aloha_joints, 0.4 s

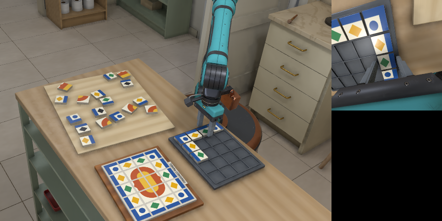R joints -36 2 105 -1 73 -131, 552 337 898, 0 0 -100, -21 -98 0, 53. Camera 1524 989 1824, -60 -53 -60, -71 70 9
[-0.629, 0.038, 1.832, -0.015, 1.280, -2.294, 0.48]

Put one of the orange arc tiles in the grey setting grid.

[-0.585, 0.010, 1.806, -0.014, 1.333, -2.295, 0.48]
